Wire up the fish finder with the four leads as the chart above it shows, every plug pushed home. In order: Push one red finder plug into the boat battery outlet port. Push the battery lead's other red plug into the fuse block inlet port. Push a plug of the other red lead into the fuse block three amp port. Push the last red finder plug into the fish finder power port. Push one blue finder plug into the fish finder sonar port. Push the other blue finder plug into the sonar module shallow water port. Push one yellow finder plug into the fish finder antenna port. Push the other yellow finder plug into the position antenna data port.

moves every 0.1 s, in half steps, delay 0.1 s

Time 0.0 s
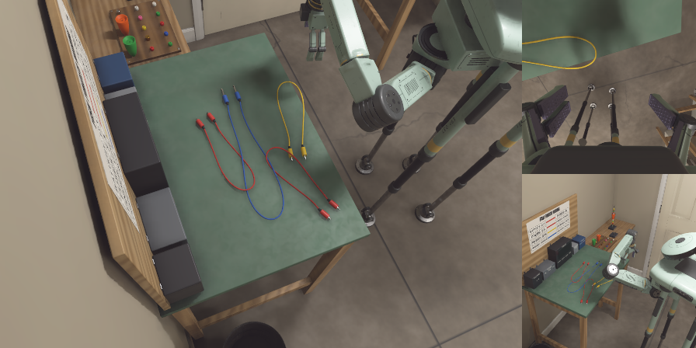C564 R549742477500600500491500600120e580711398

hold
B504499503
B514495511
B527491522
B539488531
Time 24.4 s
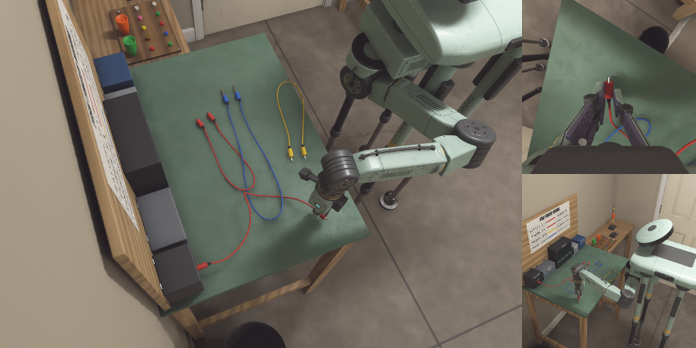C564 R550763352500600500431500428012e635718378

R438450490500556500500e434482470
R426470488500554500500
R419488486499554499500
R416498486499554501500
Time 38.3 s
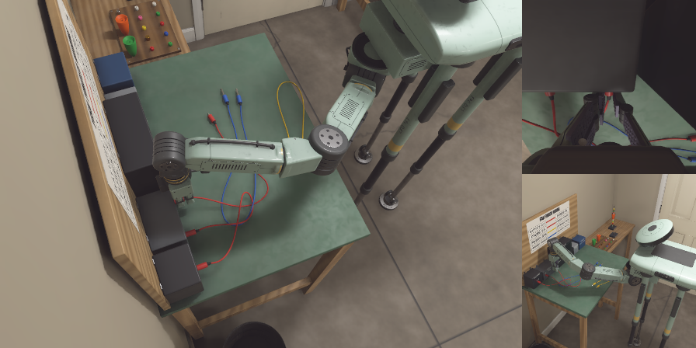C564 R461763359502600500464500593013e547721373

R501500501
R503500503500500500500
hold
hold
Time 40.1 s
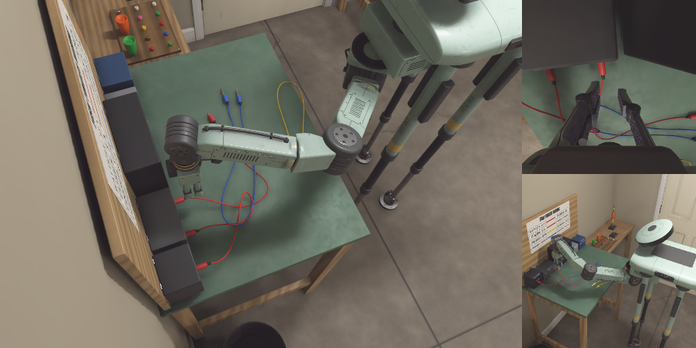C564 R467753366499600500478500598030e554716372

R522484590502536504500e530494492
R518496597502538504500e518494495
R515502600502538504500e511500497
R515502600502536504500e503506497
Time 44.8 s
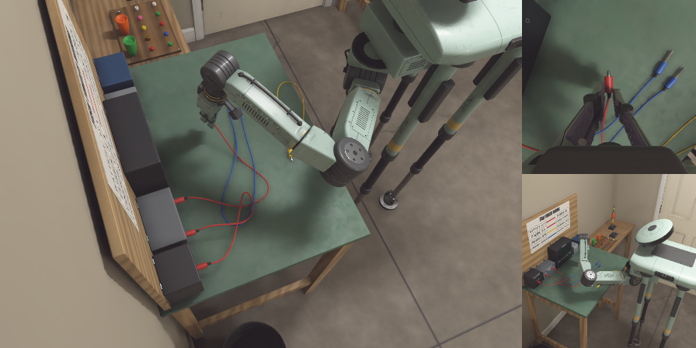C564 R476756417486598511561500580013e559724367

R482486444499464501500
R482494441499464501500e513484501
R482500441500464500500
R482500444500464500500
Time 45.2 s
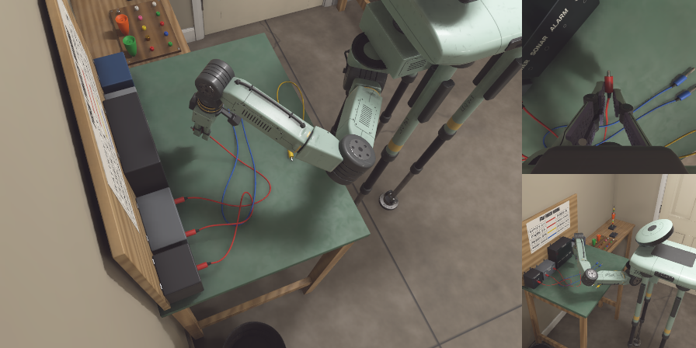C564 R472754404484598507537500593013e562721367

R480500440499464499500
R480502440497464500500
R479504444499464501500e500490503
R477510445499464501500e496490504
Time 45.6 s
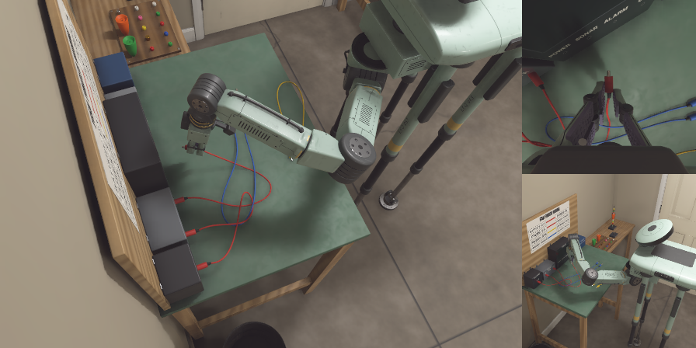C564 R468754392483598502510500600013e562720368

R475518451500464500500
R475524462500464500500
R477526475499466501500
R484524485499464501500
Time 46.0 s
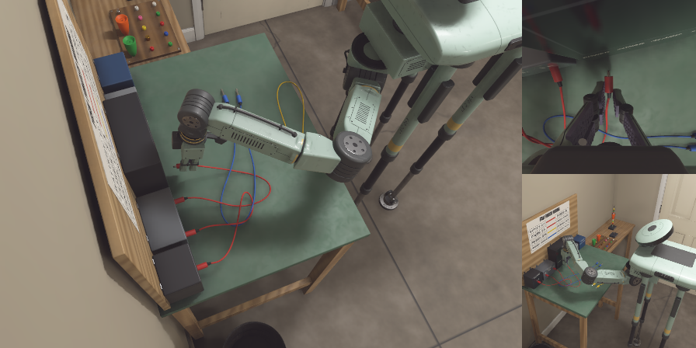C564 R462759382483599498482499598013e560720368

R490518493499466501500
R491512497500480500500
R496506499500494500500
R499504499
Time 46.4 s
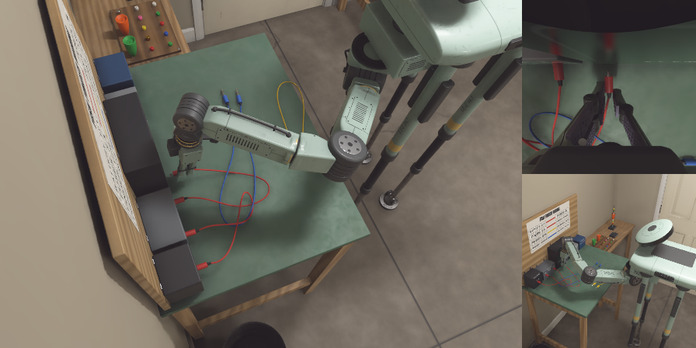C564 R460762380484598494464500593013e557720369

hold
hold
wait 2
R494500497e497494503
R489500495
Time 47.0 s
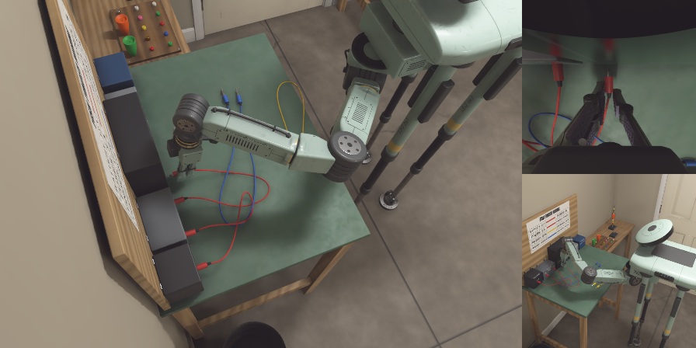C564 R460762380483598494464500593013e557721369

R487500496
R489500497
R489500495
R486500495
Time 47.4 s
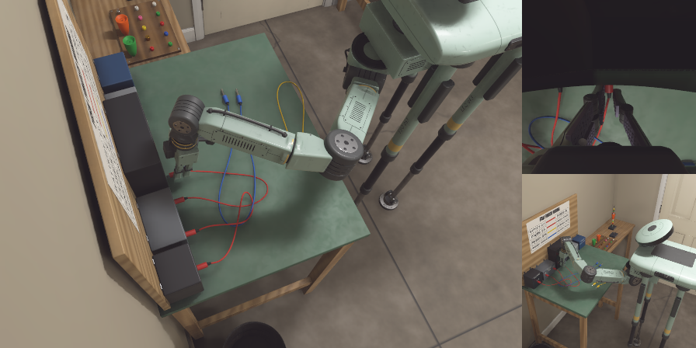C564 R457763379484598494464500593013e555720370

R484500493
R483500492
R484500493
hold
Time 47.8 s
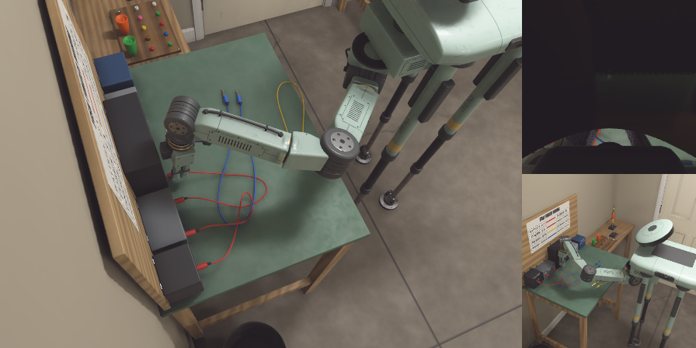C564 R456762379485599494464500593013e553721371

hold
hold
hold
R499500499
R503500500499500501500
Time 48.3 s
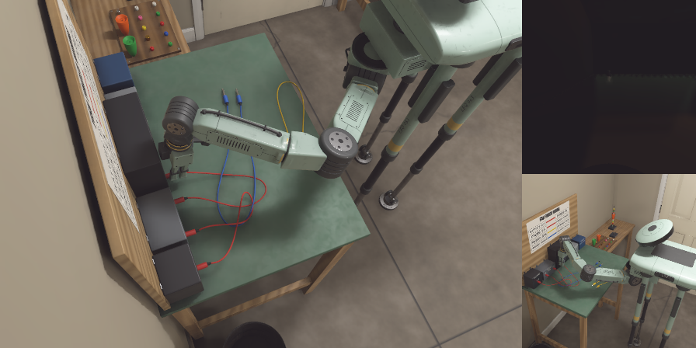C564 R455762378485599494464500593013e552721371

R504500501
hold
hold
R501500501501498499517
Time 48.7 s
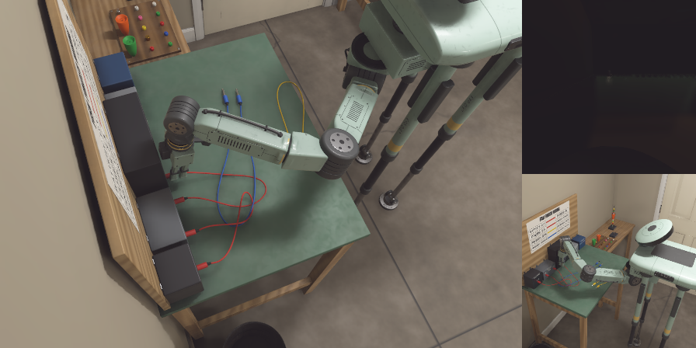C564 R455762378484599494464500593013e553721371

hold
R501500501500500500500
hold
hold
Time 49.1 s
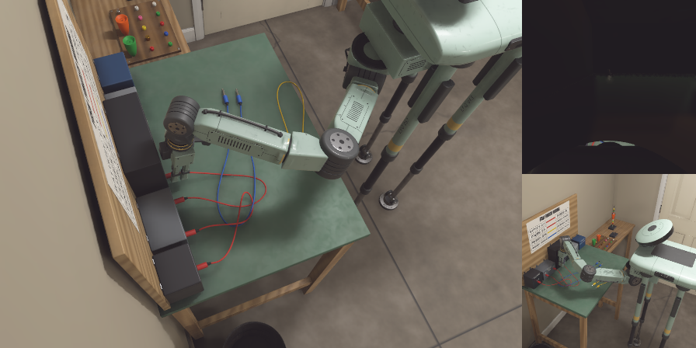C564 R456762379484599494463500593028e553721371

hold
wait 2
R504484501
R509466505500502500500e504478504
R517452519500512500500e513472504
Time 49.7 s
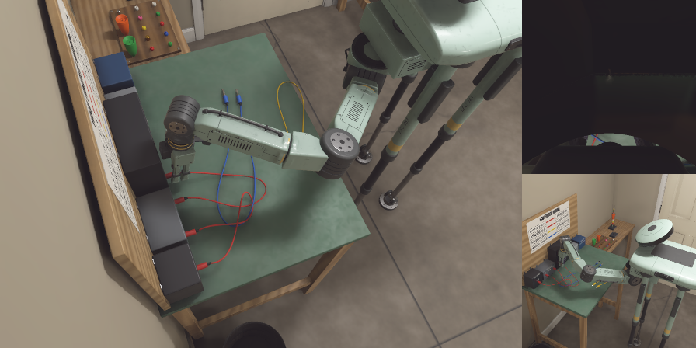C564 R456761379484599494463500593030e553720371

R526450536500524500500
R534462560500538500500
R540476580500550500500
R542490590500556500500e518502492
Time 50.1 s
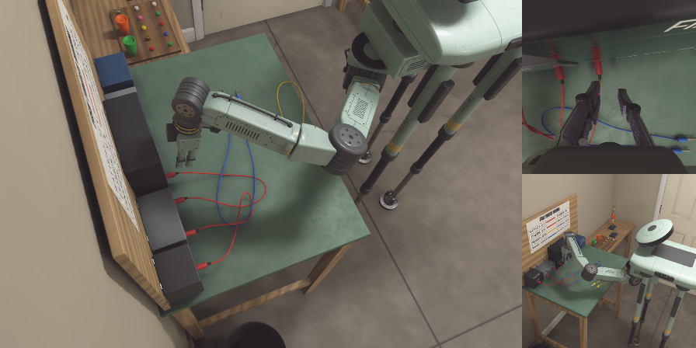C564 R461751387483599497480500598030e557716371

R543498594501558499500e511504494
R542502595501556499500e504508496
R540502594501554499500
R540502594501554499500
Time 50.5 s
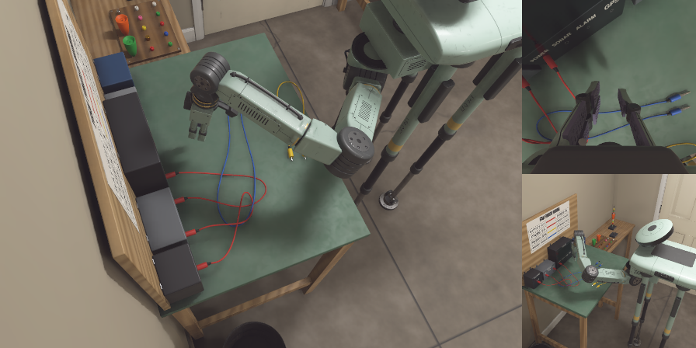C564 R471750407483598503522501597030e560717369

R543504597501556499500
R543512594501556499500e479518502
R540520591501558499500e475520503
R534528577503558500500e472530504
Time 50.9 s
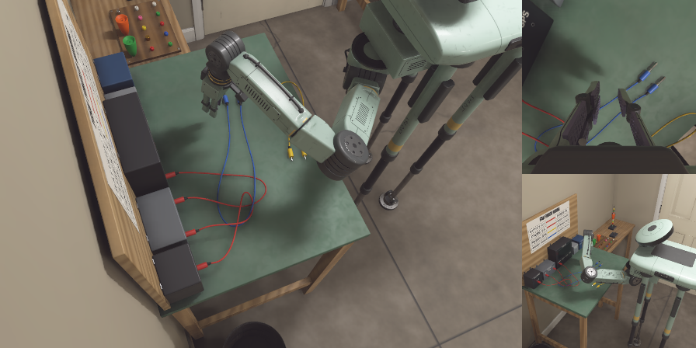C564 R480751427486599510560501580030e557720369

R527536559503556500500e473536502
R518536539501554499500e477536501
R510530524501552499500
R507522513501544499500
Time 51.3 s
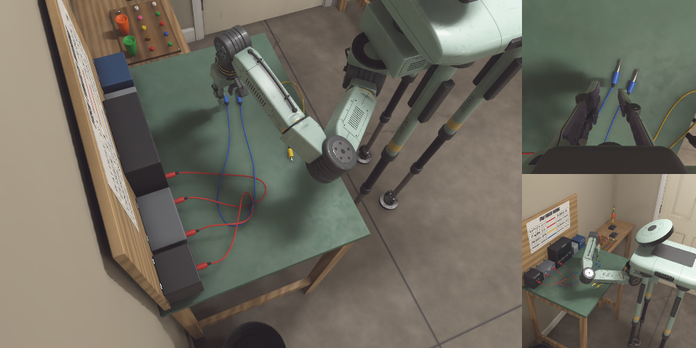C564 R486758441491598515587500548030e551727370

R503514506500532500500
R500506503500516500500
hold
hold
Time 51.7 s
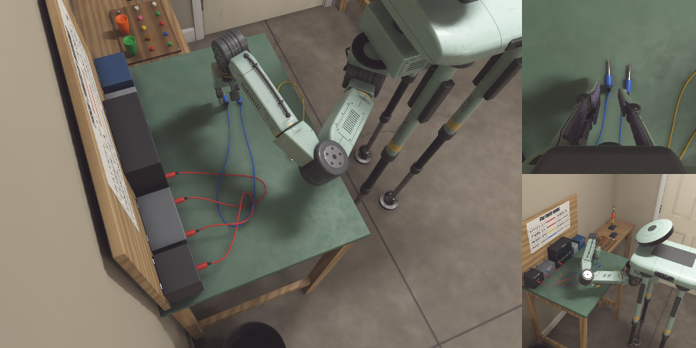C564 R487761442495598517597500525030e549732370

R500500500500500500500
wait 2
R503520500
R504540498500498500500
R503542497e508518494
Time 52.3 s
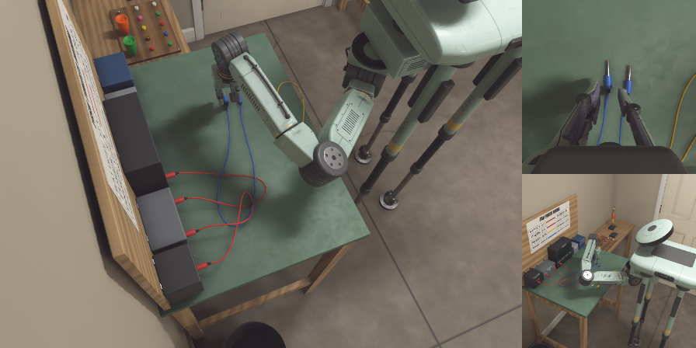C564 R488764443496598517597500525030e549733370

R500534497500498500500e507512496
R500526500e507510496
R500518500e503512497
Re501504499
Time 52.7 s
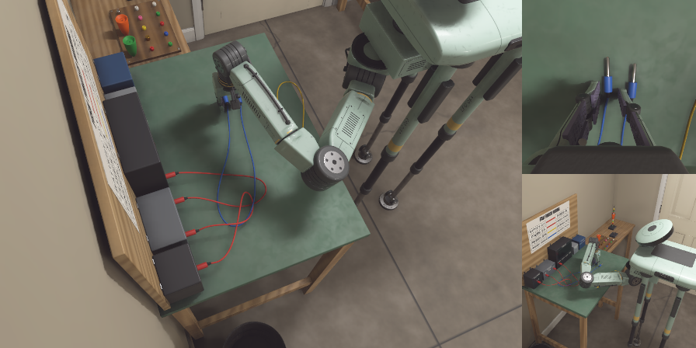C564 R488771442495598517596500527030e550736369

R500504500
hold
R500504500500500500470
hold
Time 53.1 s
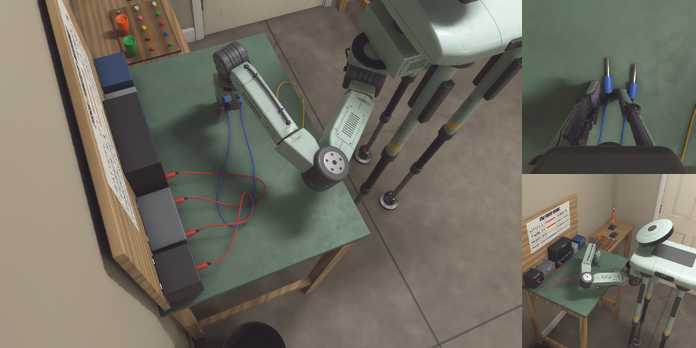C564 R488772442495598517596500527030e550737369

hold
hold
hold
hold
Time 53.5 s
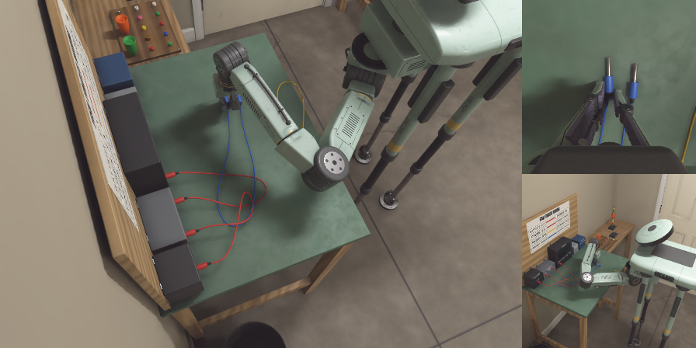C564 R488772442495598517596501527013e550737369

hold
hold
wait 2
R500490500
R498476496501498499500
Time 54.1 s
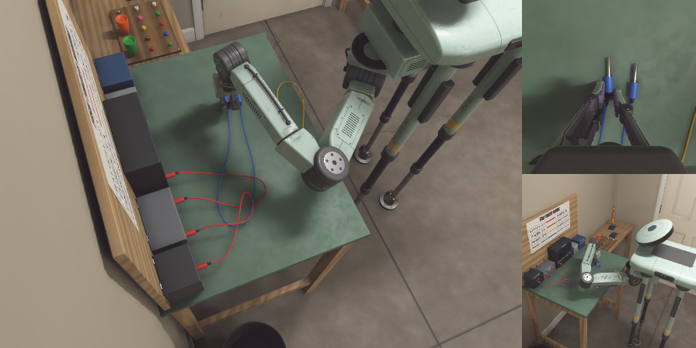C564 R488772442495598517596500527013e550737369

R496460490501488499500
R493448485500476500500
R487442473500462500500
R481444462500450500500e523450499
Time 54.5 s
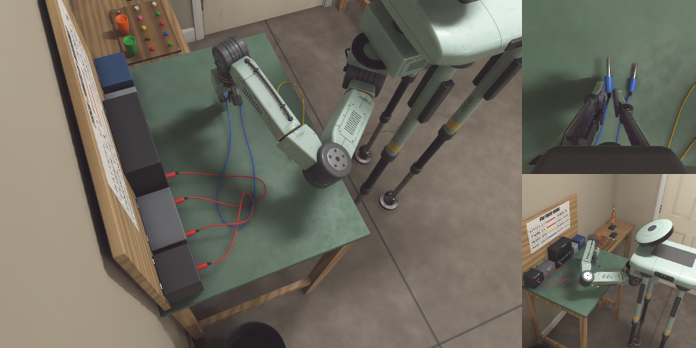C564 R486762439493598517592500539013e551733369

R475454448500446500500
R470470438499446501500
R466486432500444500500
R464496430500444500500e521478498
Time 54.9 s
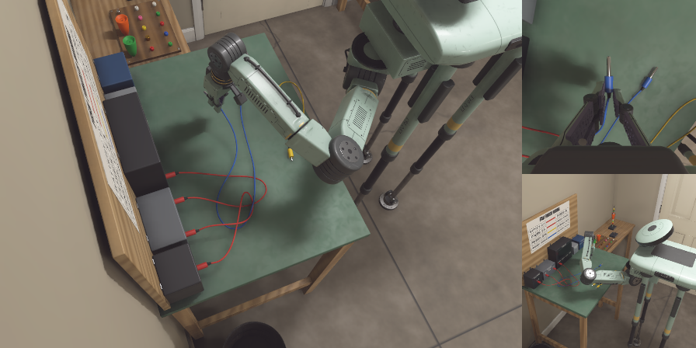C564 R480754428487598513569500572013e556724369

R464500430499444501500
R467500433497446500500
R467500430500446500500
R466502432499448501500
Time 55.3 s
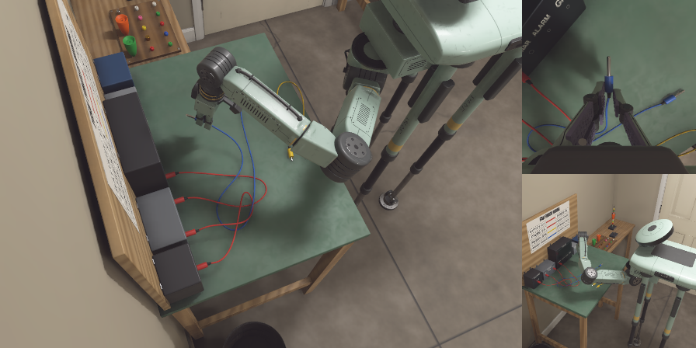C564 R473753412484598506533499594013e559720368

R463508434499446501500e497484506
R463516440499446501500e493486507
R465524450499444501500e487492507
R471530467499448501500e483498506
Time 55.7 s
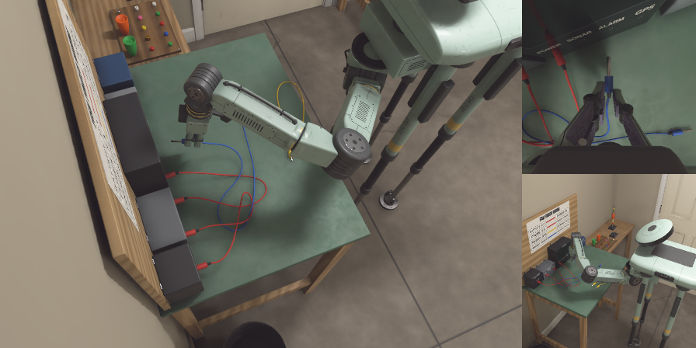C564 R465756398483598499492499600013e558718369

R478528482499458501500e483498506
R484524490500470500500
R490516496500484500500
R496510499
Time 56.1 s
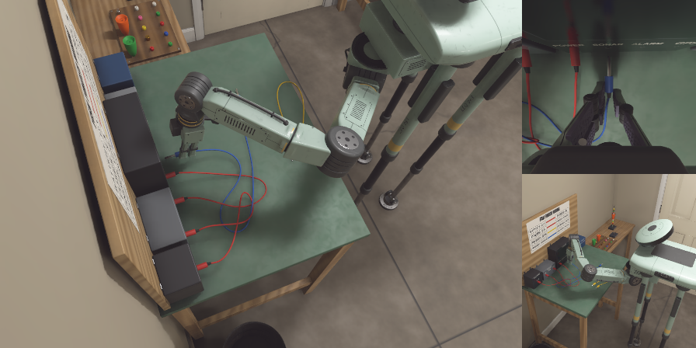C564 R460762394484598494464500593013e555718371

hold
R500502500
hold
hold
hold
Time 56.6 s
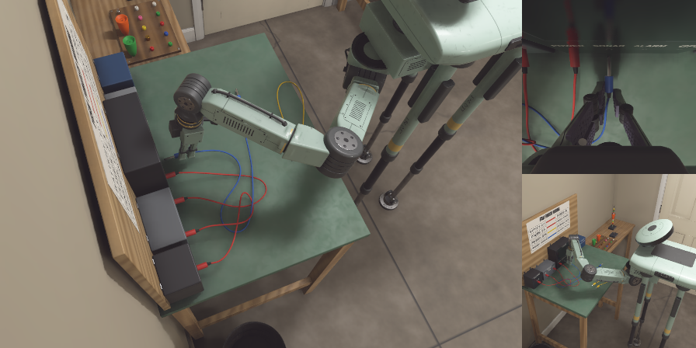C564 R460763394484598494463500593013e555719371

R494498497
R487498496
R487500496
R489502495
R486500495
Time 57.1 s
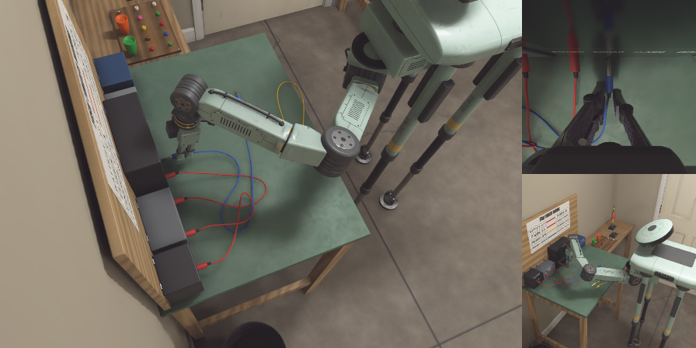C564 R458762394484599494464500593013e553719371

R483500495
R481500493
R480500492499500501500
R480500492
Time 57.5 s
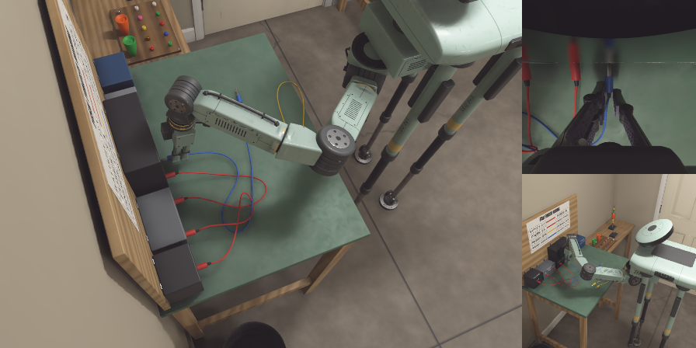C564 R455763392484599494463500593013e550719372

R479500491
R476500491
R473500491e486496509
R481500493e494494506
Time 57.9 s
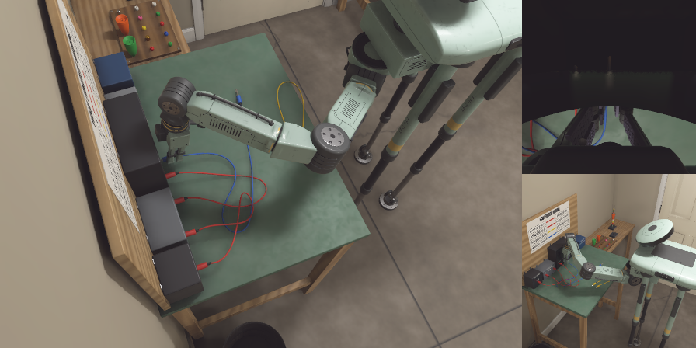C564 R451762391485599494463500593013e547720374

hold
hold
R496500499500500503500
R501500501
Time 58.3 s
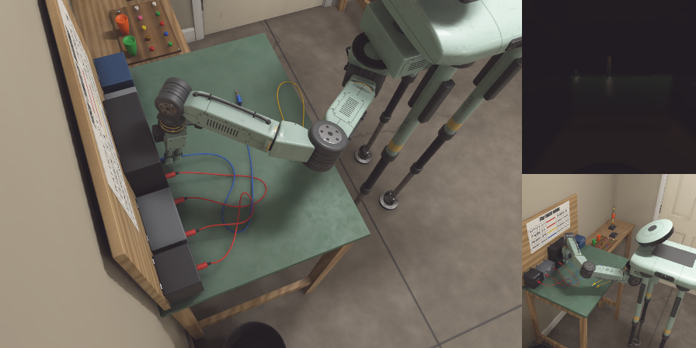C564 R450762391485599494463500593013e546719375

R504500501
hold
hold
R501500501501500499517
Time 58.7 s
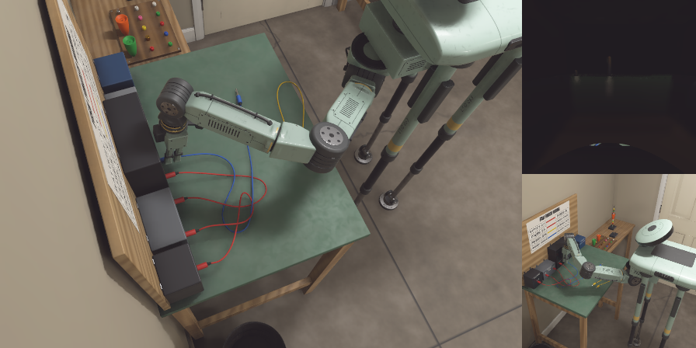C564 R450762391484599494463500593013e547719374

hold
hold
hold
hold
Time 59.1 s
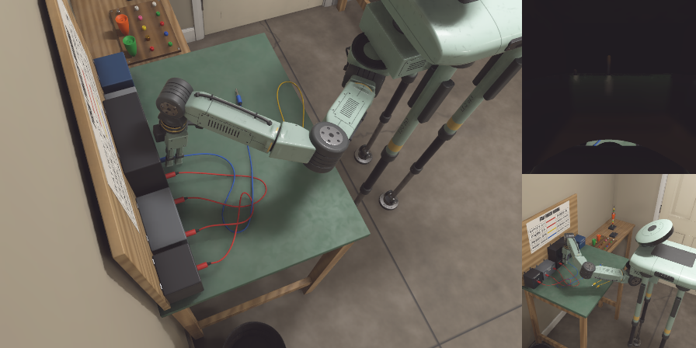C564 R451762391485599494463500593030e547719374

hold
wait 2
R504484501
R510466507500502500500
R520454516499512499500
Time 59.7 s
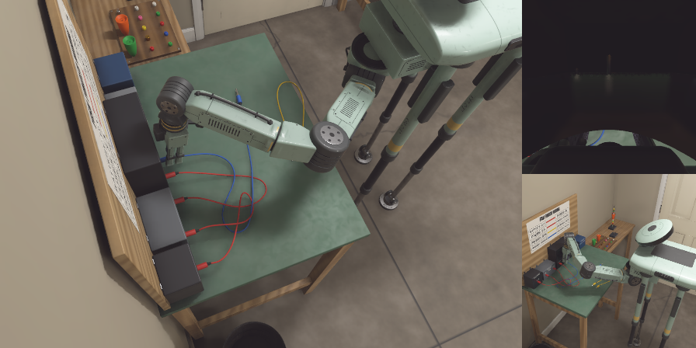C564 R451760391484599494463500593030e547719374

R532450530500524497500e516474501
R548460551501536496500e524480495
R561474569501548496500e528490491
R564490578501554493500e524502490
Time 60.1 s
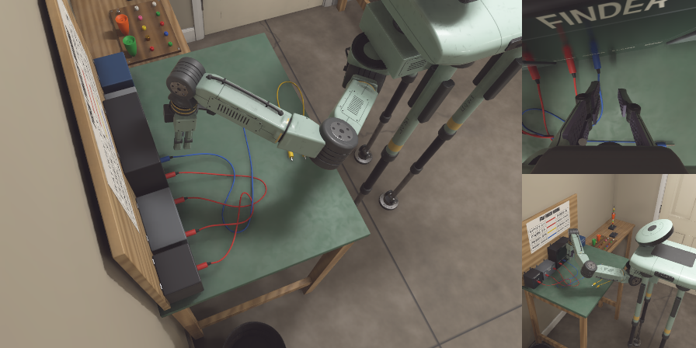C564 R460751400485599497484500599030e551714374

R566498579501554493500e514506491
R563502579501552493500e511508491
R566504579498552493500e504508496
R567504580498554493500e499508499
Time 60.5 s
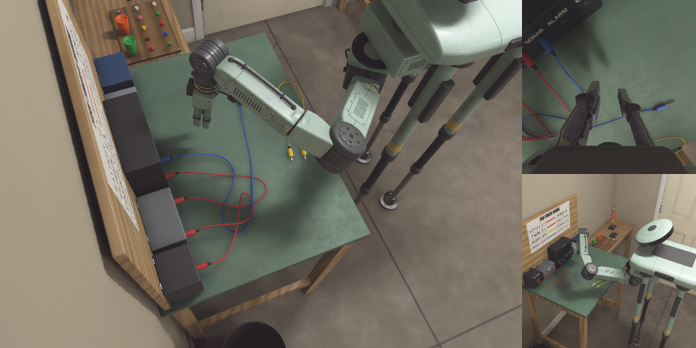C564 R474750417489599502524501597030e555715372

R564504580498554493500e492508500
R564510580498554493500e486512500
R561518575498554493500e482514502
R552530564498554493500e477520503
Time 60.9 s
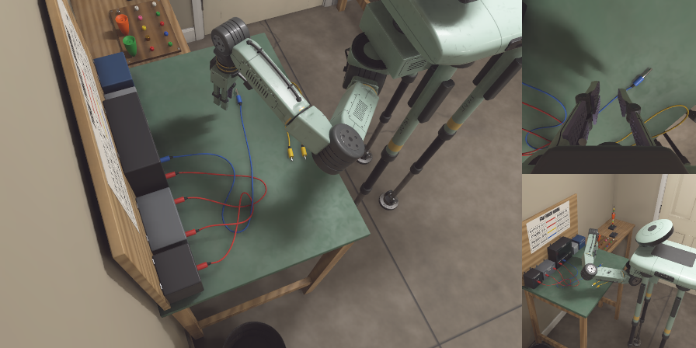C564 R488752434494600503560501580030e554716372

R541538550498554493500e485508505
R526536533497552494500e493494504
R515530519496550496500e489504503
R509522511497544497500e487512502
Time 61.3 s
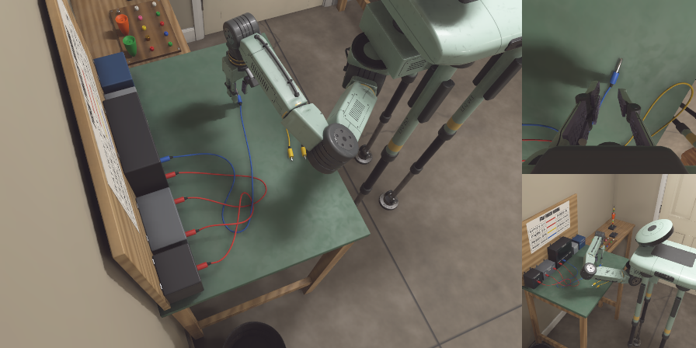C564 R496759443499600501587501550030e551718372

R504514504499530499500e492512500
R503506503499516499500e493510499
R501502501
hold
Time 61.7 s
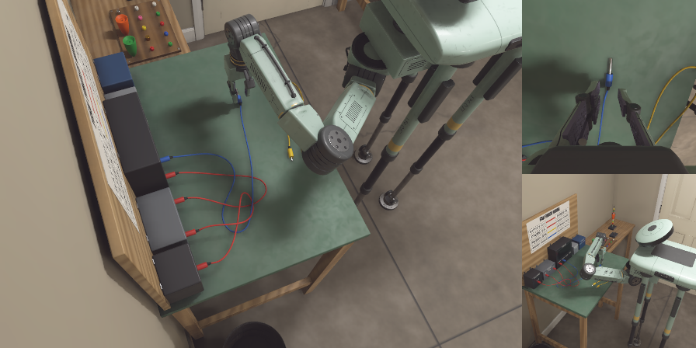C564 R497762444500600500595500532030e549720373

hold
hold
R500520500500506500500
R501538499500512500500
R500542497501514501500
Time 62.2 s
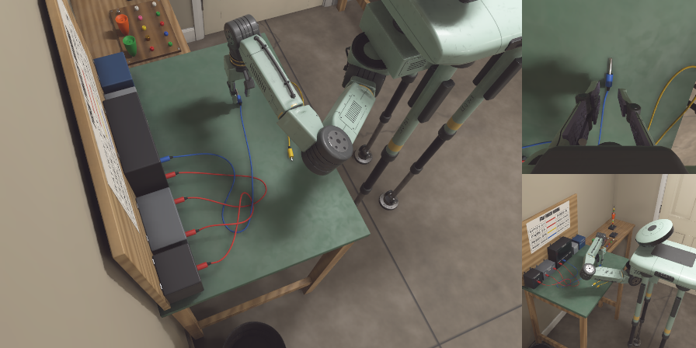C564 R497763444500600500595500530030e549721373

R500536500500512500500
R500526500500508500500
R500516500
R500508500
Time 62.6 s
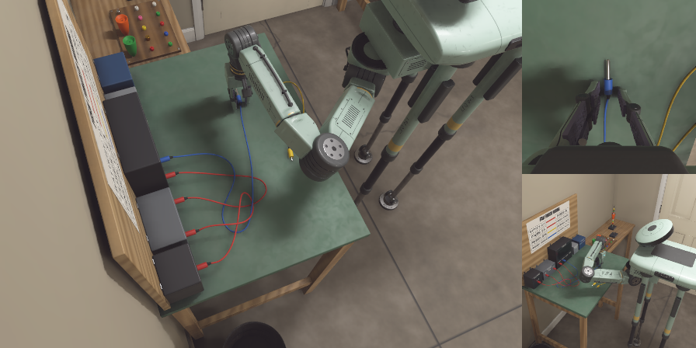C564 R497771444500600500598500522030e548727371

hold
hold
R500500500500500500470
Re503494500
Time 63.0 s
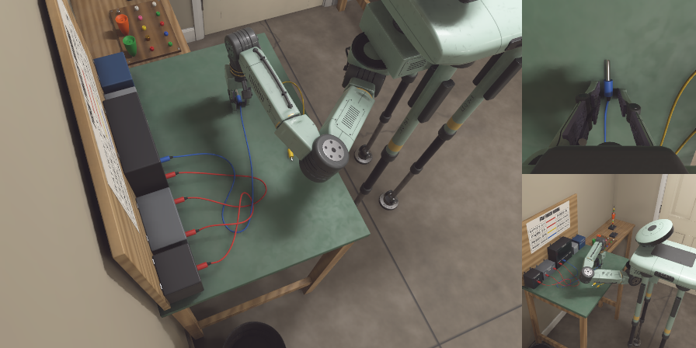C564 R497772444500600500598500522030e548728371

hold
hold
hold
hold
